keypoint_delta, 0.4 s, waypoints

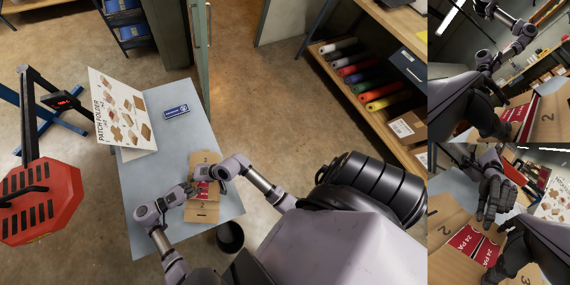R -57 794 113, -3 100 -1, -100 -3 6, 60, tips 16 -3 125, 25 100 125, 5 43 74, -11 40 66, -27 37 59. L -88 772 54, 60 72 35, -62 69 -36, 37, tips 15 -11 123, 24 -82 126, 5 -44 75, -11 -40 66, -27 -37 59. Base. Camera 839, 0 93 36, 100 0 0

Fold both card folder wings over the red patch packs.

R501506498506500500495499501t500495499i500501500m500500500r500500500l500500500 L496502499495505498504494503t500508500i500500500m500500500r500500500l500500500 B500500500
